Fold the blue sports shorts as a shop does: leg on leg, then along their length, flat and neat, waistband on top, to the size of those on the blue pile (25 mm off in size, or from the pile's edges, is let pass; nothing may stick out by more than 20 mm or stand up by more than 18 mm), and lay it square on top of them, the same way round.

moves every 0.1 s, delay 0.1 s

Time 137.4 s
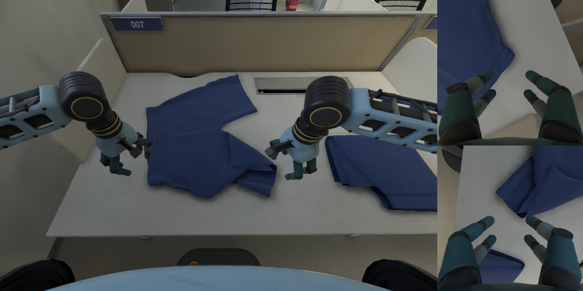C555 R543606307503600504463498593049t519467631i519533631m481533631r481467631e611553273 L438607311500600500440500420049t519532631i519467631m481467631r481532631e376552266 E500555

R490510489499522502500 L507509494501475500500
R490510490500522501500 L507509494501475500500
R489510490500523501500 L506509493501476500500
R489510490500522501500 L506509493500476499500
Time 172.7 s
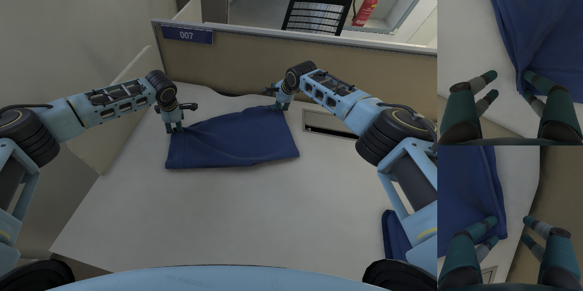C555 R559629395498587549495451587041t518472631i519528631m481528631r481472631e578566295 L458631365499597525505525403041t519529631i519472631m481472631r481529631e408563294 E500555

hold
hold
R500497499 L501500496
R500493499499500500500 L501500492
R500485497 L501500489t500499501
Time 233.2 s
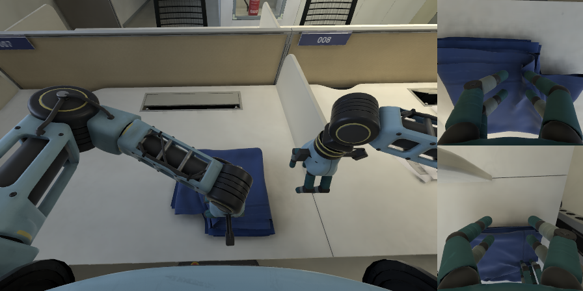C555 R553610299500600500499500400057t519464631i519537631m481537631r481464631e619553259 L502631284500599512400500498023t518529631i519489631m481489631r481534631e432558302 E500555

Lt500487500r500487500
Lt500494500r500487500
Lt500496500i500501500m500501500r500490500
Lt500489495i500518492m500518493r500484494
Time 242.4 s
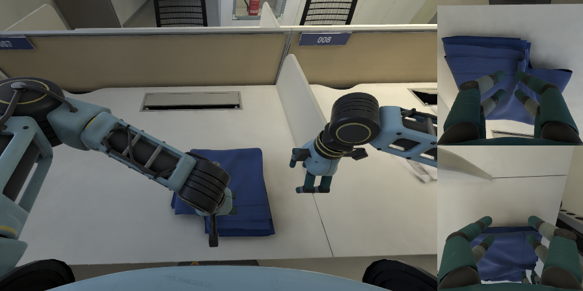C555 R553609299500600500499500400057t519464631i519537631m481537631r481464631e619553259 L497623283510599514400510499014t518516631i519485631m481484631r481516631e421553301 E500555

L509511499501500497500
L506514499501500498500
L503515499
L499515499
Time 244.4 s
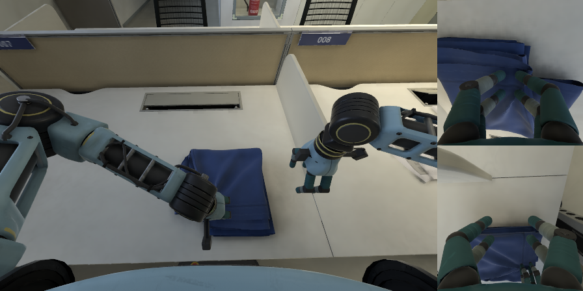C555 R554609299500600500499500400057t519464631i519537631m481537631r481464631e619553259 L493632283514598515401515500014t518515631i519485631m481484631r481515631e416558299 E500555

Lt501500500
hold
L499500499
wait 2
L499501499500499504500
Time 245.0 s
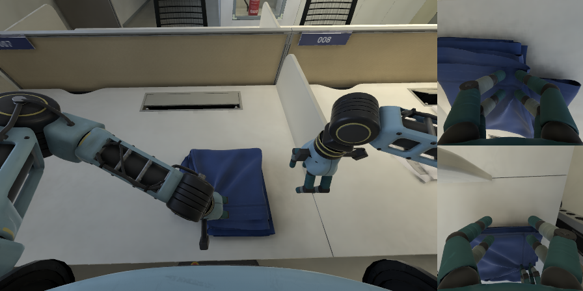C555 R554609299500600500499500400057t519464631i519537631m481537631r481464631e619553259 L492632283514598515401515500014t519515631i519485631m481484631r481515631e415558299 E500555

L500502499501499507500t499501501e517497506
L501503499501498510500
L501504499502498511500
L501504499502498511500
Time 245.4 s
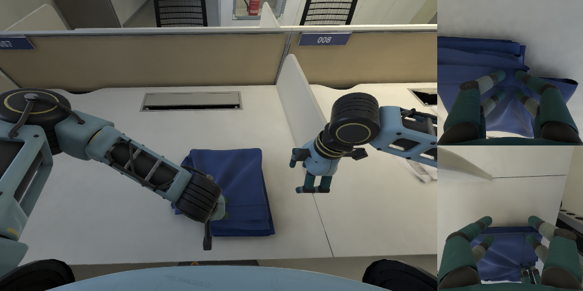C555 R554610299500600500499500400057t519464631i519537631m481537631r481464631e619553259 L492633283506598516400507498015t518516632i519485631m481484631r481515631e419557300 E500555

L500504499502498511500
L500504499502498511500
L500504498502498511500
hold
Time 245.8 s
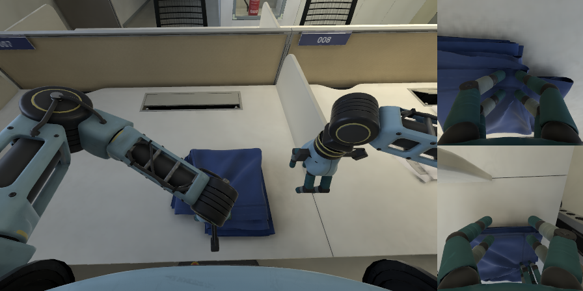C555 R553610299500600500499500400057t519464631i519537631m481537631r481464631e618553259 L492634283493598518400494496015t518516632i519485631m481484631r481515631e428558302 E500555

Lt500500499
Li500499501
L498502499500500501500
hold
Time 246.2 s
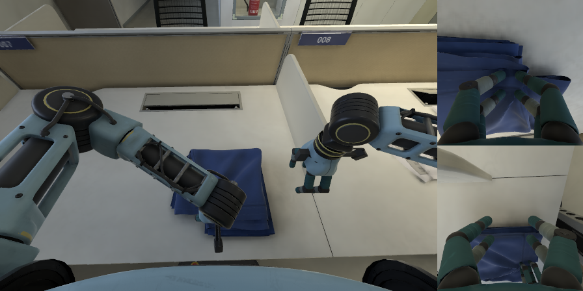C555 R553610299500600500499500400057t519464631i519537631m481537631r481464631e618553259 L492635283489597519401489495014t518515631i519485630m481484631r481515631e432558302 E500555

Li500499502
hold
Lt500511501r500511501
Lr500511500
Li500498501r500510500
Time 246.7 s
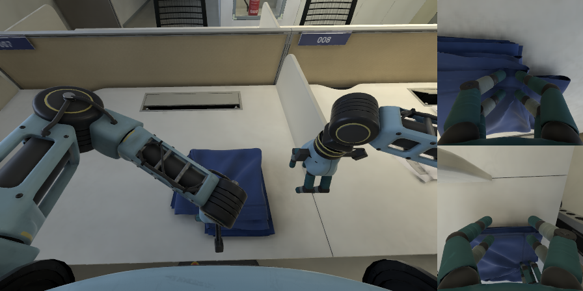C555 R553610299500600500499500400057t519464631i519537631m481537631r481464631e618553259 L493634283488597519401489495016t518517631i519486631m481484631r481517631e432558303 E500555

hold
hold
hold
hold
hold
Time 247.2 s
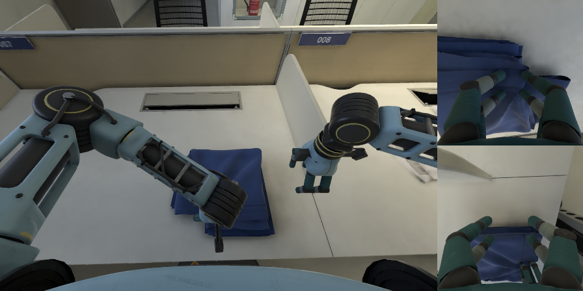C555 R553610299500600500499500400057t519464631i519537631m481537631r481464631e618553259 L493634283488597519401489495024t518526631i519485631m481484631r481527631e432558303 E500555

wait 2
L497503499500501497500
L497503499500501494500
L497503500500502491500
L497503499500502490500
L497503500500502490500
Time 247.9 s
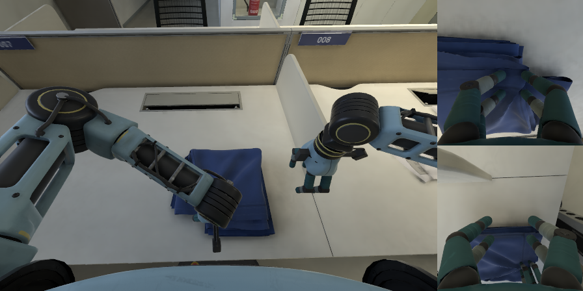C555 R553610299500600500499500400057t519464631i519537631m481537631r481464631e618553259 L492634283494598519400494496024t518526631i519486631m481484631r481527631e429558302 E500555

L497503499501502491500
L498503499501502493500
hold
hold
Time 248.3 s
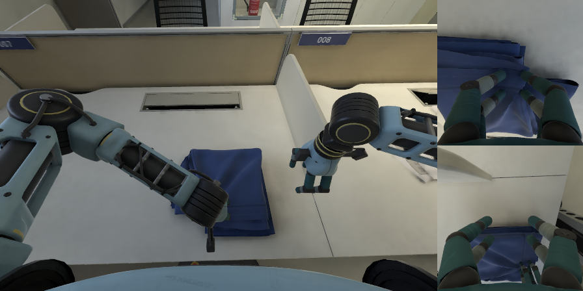C555 R553610299500600500499500400057t519464631i519537631m481537631r481464631e619553259 L492635283504598519400504498023t518525631i519486631m481484631r481527631e423558301 E500555

hold
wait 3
L499500499
L499498499
L499495499
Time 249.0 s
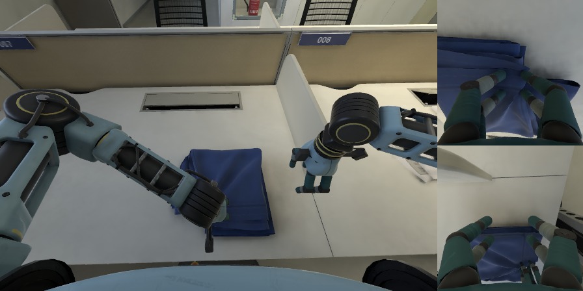C555 R554610299500600500499500400057t519464631i519537631m481537631r481464631e619553259 L492635283505598519400506499023t518525631i519486631m481484631r481527631e422558301 E500555

L499493499
L499490500
L499487500
L499483499
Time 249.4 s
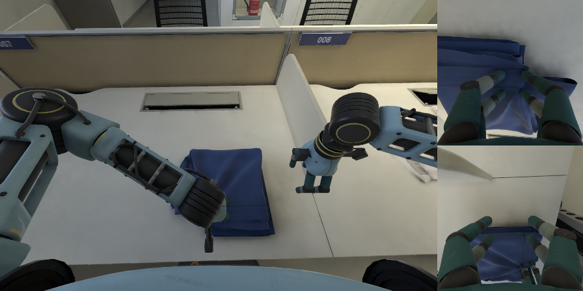C555 R553609299500600500499500400057t519464631i519537631m481537631r481464631e619553259 L492633283505598519400506499025t518526631i519484632m481484631r481527631e422557301 E500555

L500480499e498487501
L500478499e497486501
L500479499e497486501
L499485499
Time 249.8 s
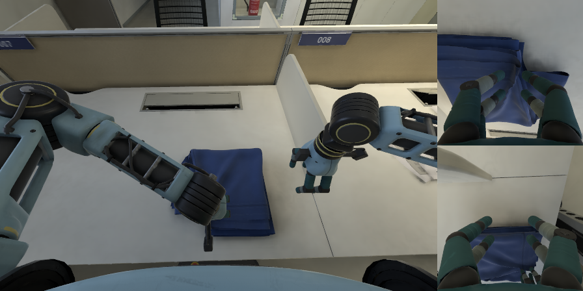C555 R554609299500600500499500400057t519464631i519537631m481537631r481464631e619553259 L492627283506598519400506499026t518526632i519484632m481484631r481527631e421553301 E500555

L499492499
hold
hold
hold
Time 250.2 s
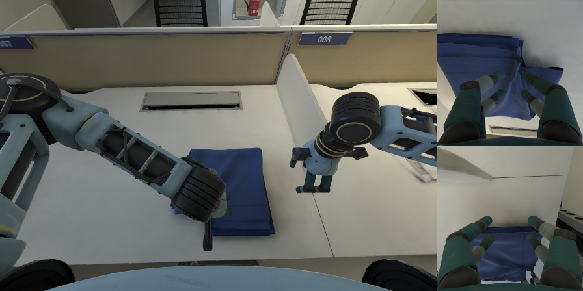C555 R554609299500600500499500400057t519464631i519537631m481537631r481464631e619553259 L492622283506598519400506499026t518526632i519484632m481484631r481527631e421551301 E500555

L501500507497502501500t500508499i500482499m500482500r500507500
L503500514495504503500
L504500521493506504500
L505500522493506504500
L505500522493507504500
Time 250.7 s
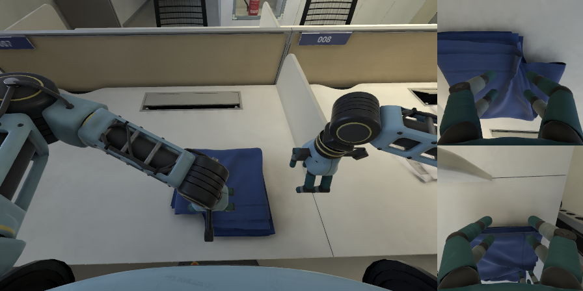C555 R554609299500600500499500400057t519464631i519537631m481537631r481464631e619553259 L493623287503599515400503502049t518534631i519469631m481469631r481533631e420550301 E500555

L505500522493507504500
L504501521493507504500m500499500
L504503519494506503500
L503508515495505503500
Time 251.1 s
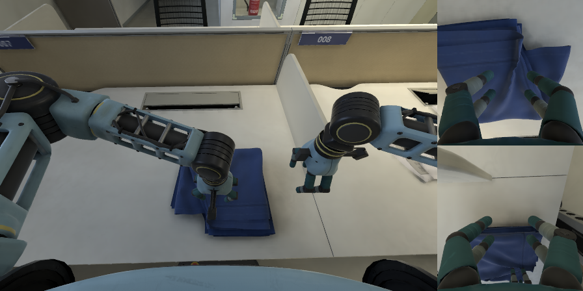C555 R553609299500600500499500400057t519464631i519537631m481537631r481464631e619553259 L495623294499600506401499510052t518534631i519466631m481467631r481534631e422550301 E500555

L502512512497503502500
L501516507
L500518503
L499517501
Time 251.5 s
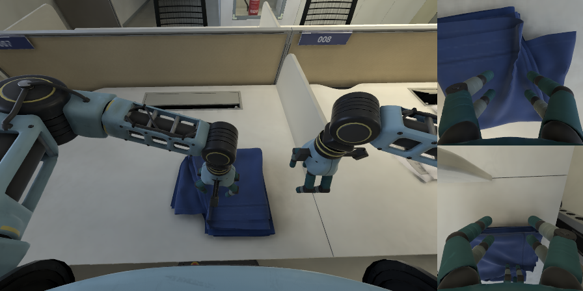C555 R553609299500600500499500400057t519464631i519537631m481537631r481464631e619553259 L496626298496600501401496515052t518534631i519466631m481466631r481534631e424552302 E500555

L499514500
L499510500
L499508499
L499506499
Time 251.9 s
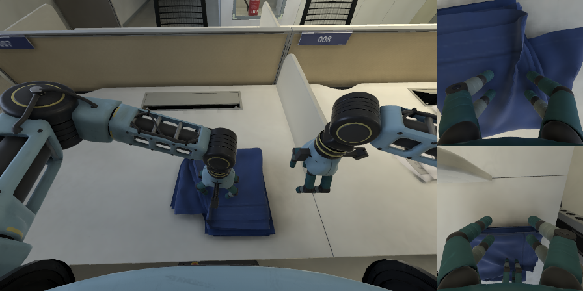C555 R553609299500600500499500400057t519464631i519537631m481537631r481464631e619553259 L496631299496600501401496515052t518534631i519466631m481466631r481534631e425555302 E500555

L499504499
L499502499
hold
hold
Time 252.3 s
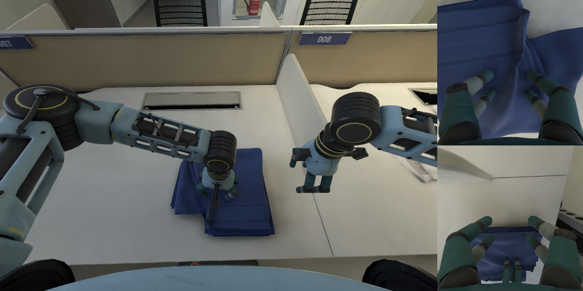C555 R553609299500600500499500400057t519464631i519537631m481537631r481464631e619553259 L496633299496600501401496515052t518534631i519466631m481466631r481534631e425556302 E500555

L499501499
hold
L499502499
hold
hold
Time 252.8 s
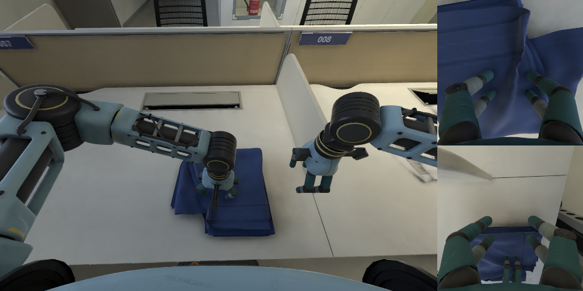C555 R553609299500600500499500400057t519464631i519537631m481537631r481464631e619553259 L496634299496600501401496515052t518534631i519466631m481466631r481534631e425556302 E500555

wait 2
Lt500511501r500509500
Lt500519501r500515500
Lr500515500
Lr500511500
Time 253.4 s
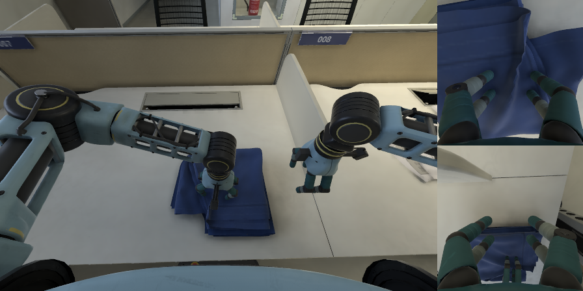C555 R553609299500600500499500400057t519464631i519537631m481537631r481464631e619553259 L496634299497600501401496515062t518544632i519466631m481466631r481540631e425556302 E500555

hold
hold
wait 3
L499497499
L499494499e502493501
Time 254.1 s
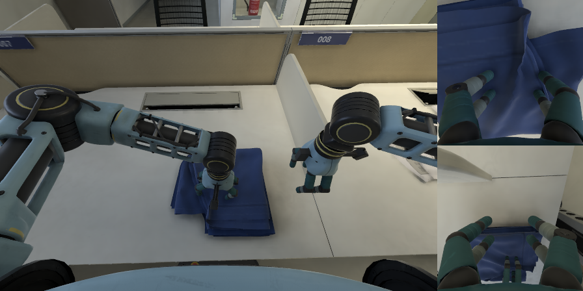C555 R553609299500600500499500400057t519464631i519537631m481537631r481464631e619553259 L496634299497600501401496515071t518553632i519466631m481466631r481550631e425556302 E500555

L499490499e500491501
L500488499
L500485499
L499483499
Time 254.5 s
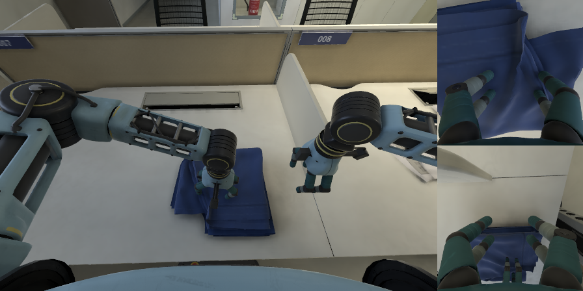C555 R553609299500600500499500400057t519464631i519537631m481537631r481464631e619553259 L496631299496600501401496515071t518553632i519466631m481466631r481550631e425554302 E500555

L498482496
L498484491
L497487486501498499500
L497490483502496498500
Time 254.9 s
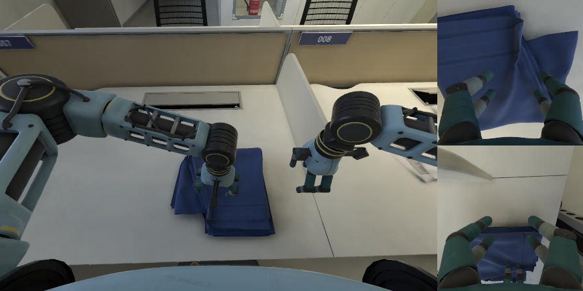C555 R553609299500600500499500400057t519464631i519537631m481537631r481464631e619553259 L496626298497600501401496515071t518553632i519466631m481466631r481551631e424551302 E500555

L496494480503494498500
L496497479503493498500
L496498477503492498500
L496499479503492498500
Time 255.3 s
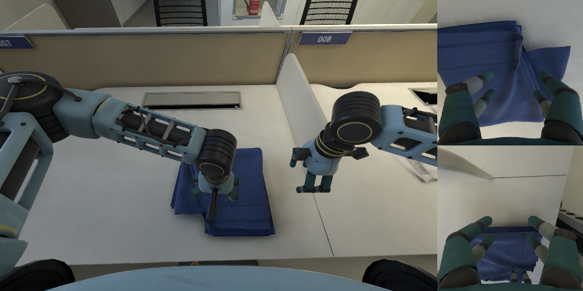C555 R554609299500600500499500400057t519464631i519537631m481537631r481464631e619553259 L495623292498600504400498509071t518553632i519466631m481466631r481551631e422550301 E500555

L497499484502494498500
hold
hold
hold
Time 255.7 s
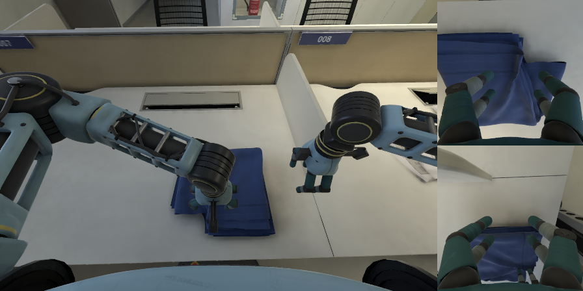C555 R554609299500600500499500400057t519464631i519537631m481537631r481464631e619553259 L494623287500600507400500501071t518553632i519466631m481466631r481551631e422551301 E500555

hold
L506501501499504499500
L512502503498507498500
L518503505496510498500
L519503505496511498500
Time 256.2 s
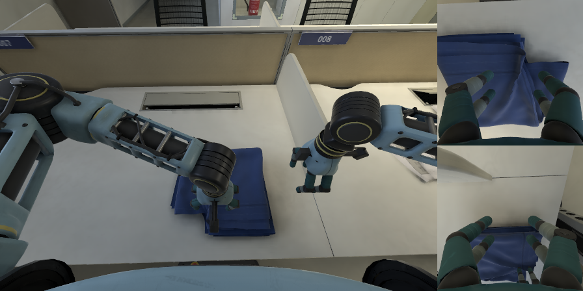C555 R554609299500600500499500400057t519464631i519537631m481537631r481464631e619553259 L496623287501600506400501505071t518553632i519466631m481466631r481551631e423551302 E500555

L518504504496511497500
L516506504496511497500
L512510502
L508513502
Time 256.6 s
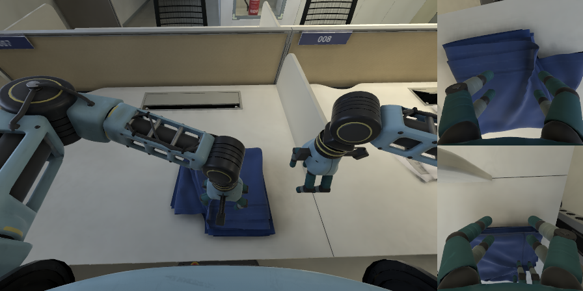C555 R553609299500600500499500400057t519464631i519537631m481537631r481464631e618553259 L502625289504600500402504517071t518553632i519466631m481466631r481551631e426553302 E500555

L504514501500502499500
L501514500
L499512499
L499511499
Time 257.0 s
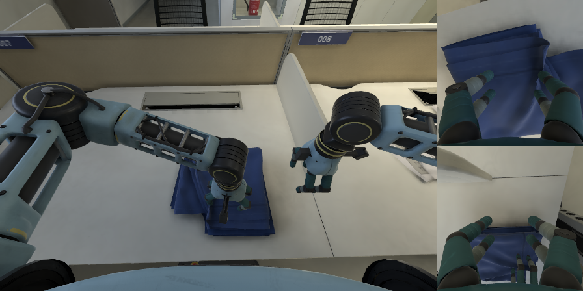C555 R553609299500600500499500400057t519464631i519537631m481537631r481464631e618553259 L505629289505600499402505521071t518553632i519466631m481466631r481551631e428556302 E500555

L499509499e501500500
L499507499e501500500
L499505499
L499504499
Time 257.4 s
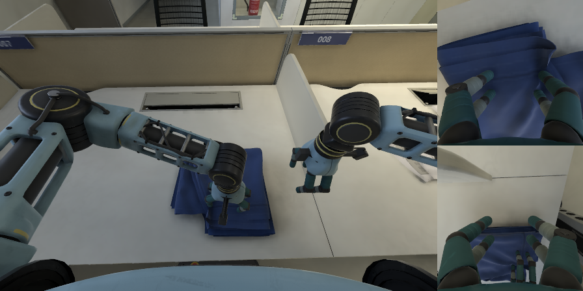C555 R553609299500600500499500400057t519464631i519537631m481537631r481464631e619553259 L504633289505600499402505521071t518553632i519466631m481466631r481551631e429557302 E500555

hold
hold
hold
L500498499
L500494499
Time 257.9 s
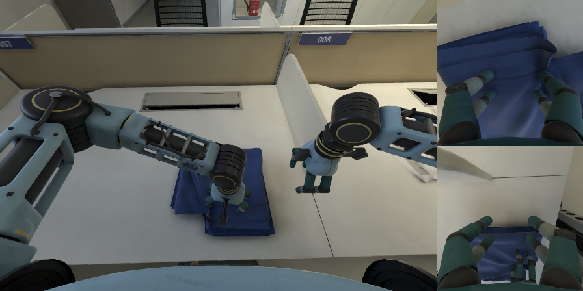C555 R553609299500600500499500400057t519464631i519537631m481537631r481464631e618553259 L504634289505600499402505521071t518553632i519466631m481466631r481551631e429558302 E500555

L499489499
L499485500
L500484503
L502486508
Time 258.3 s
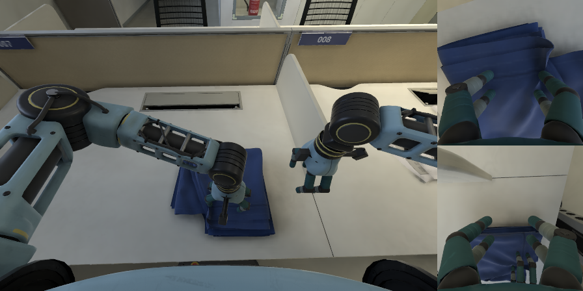C555 R553609299500600500499500400057t519464631i519537631m481537631r481464631e619553259 L505631289505600499402505521071t518553632i519466631m481466631r481551631e429556302 E500555

L503492511502500500500
L503499512503501500500
L502506508
L501511504
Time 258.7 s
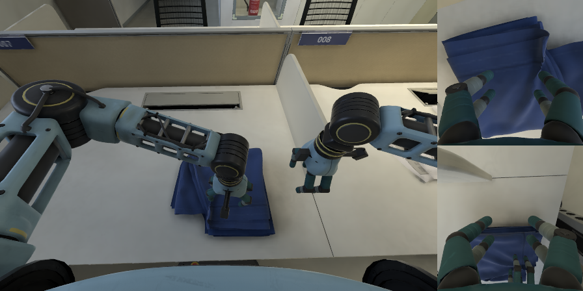C555 R553609299500600500499500400057t519464631i519537631m481537631r481464631e619553259 L506628293505600500402505521071t518553632i519466631m481466631r481551631e429555302 E500555

L500513500
L499512499
L499510499
L499508499
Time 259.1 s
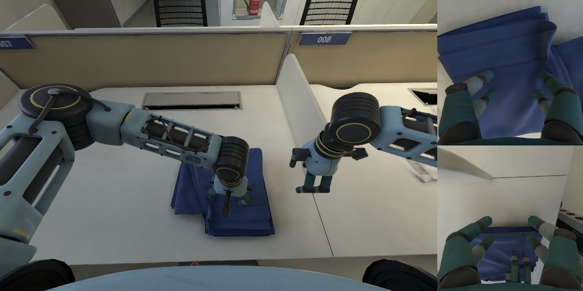C555 R553609299500600500499500400057t519464631i519537631m481537631r481464631e619553259 L506632294505600501403505522071t518553632i519466631m481466631r481551631e430557302 E500555

L499505499
L499503499
L499502499
hold
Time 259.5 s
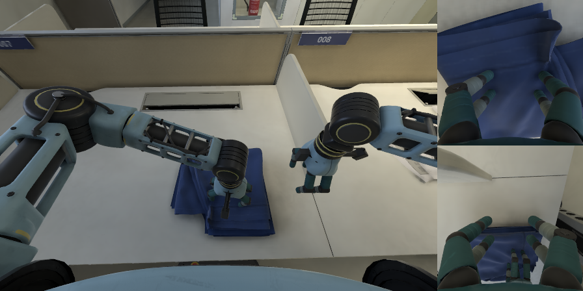C555 R553609299500600500499500400057t519464631i519537631m481537631r481464631e618553259 L506634294505600501403504522071t518553632i519466631m481466631r481551631e430558302 E500555

hold
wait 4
L499498500
L499495500
L499491499
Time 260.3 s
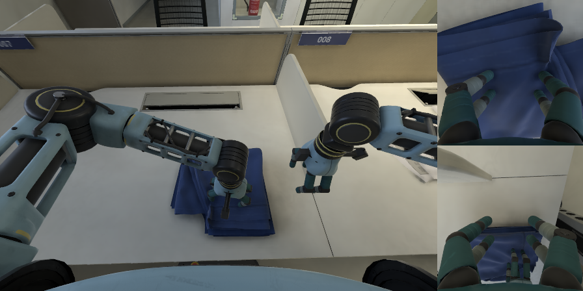C555 R553609299500600500499500400057t519464631i519537631m481537631r481464631e618553259 L506634294505600501403504522071t518553632i519466631m481466631r481551631e430558302 E500555

L499488499
L499484499
L499482499
L499482495
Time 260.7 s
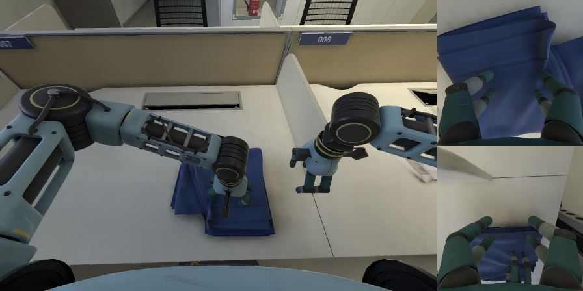C555 R553609299500600500499500400057t519464631i519537631m481537631r481464631e619553259 L506631294505600501403505522071t518553632i519466631m481466631r481551631e430556302 E500555

L497485490
L496488486501497500500
L494491484502494499500e497492500
L493493483502492499500
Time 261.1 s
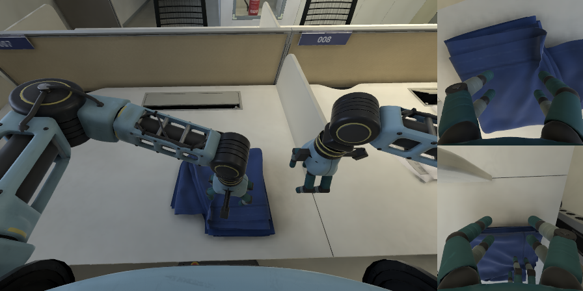C555 R553609299500600500499500400057t519464631i519537631m481537631r481464631e618553259 L505625291505600502402505521071t518553632i519466631m481466631r481551631e429554302 E500555

L492494483502491499500
L492496483502490500500
L493496483502490500500
L495498488502493500500
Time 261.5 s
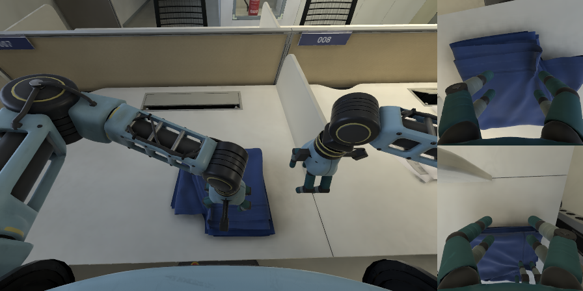C555 R553609299500600500499500400057t519464631i519537631m481537631r481464631e619553259 L503623286506600505401505512071t518553632i519466631m481466631r481551631e428552302 E500555

hold
L498500497
hold
hold
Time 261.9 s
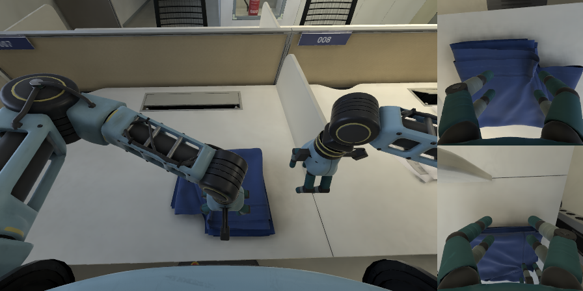C555 R553609299500600500499500400057t519464631i519537631m481537631r481464631e619553259 L502623284505600507400505505071t518553632i519466631m481466631r481551631e428552302 E500555

hold
L496500499500499500500t500490500i500512501m500512500r500489500
L493500498501498501500i500512501
L491500498502497501500t500490500i500512500m500512500r500489500
L490500498502497501500t500490500i500508500m500511500r500489500
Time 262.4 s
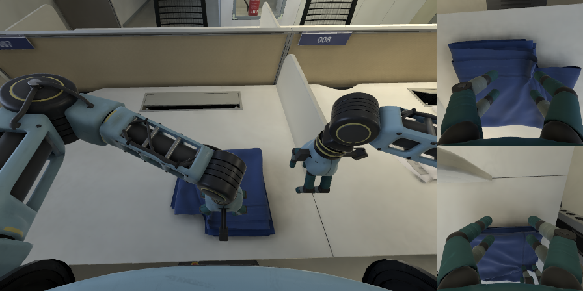C555 R553609299500600500499500400057t519464631i519537631m481537631r481464631e618553259 L501623283505600508400505504053t518545632i519475632m481475631r481543631e427552302 E500555

L490501498502496501500t500489500i500507500m500506500r500489500
L490501498502496501500t500489500i500506500m500505500r500488500
L490501498503496502500t500488500r500488500
L490501498t500487500r500487500
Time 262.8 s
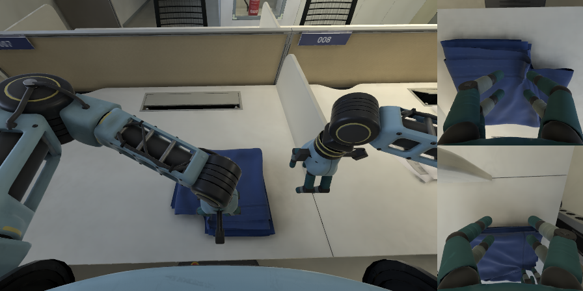C555 R553609299500600500499500400057t519464631i519537631m481537631r481464631e619553259 L498623283503599510400503500033t518532632i519483632m481483631r481530632e426552302 E500555

L493502498502498501500t500487500r500487500
L495504498t500496498i500505498m500506498r500494498
L497506499t500488495i500518492m500519492r500481493
L498508499t500494499i500506498m500506498r500493498
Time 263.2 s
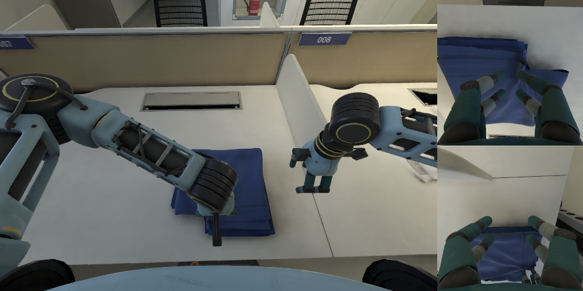C555 R554609299500600500499500400057t519464631i519537631m481537631r481464631e619553259 L496624283502599512400502498017t518520631i519487631m481487631r481518631e425552302 E500555

L498508499t500488497i500512494m500512494r500485494
L498508499t500502502i500489504m500489504r500506503
L496508499i500489504
L495508499
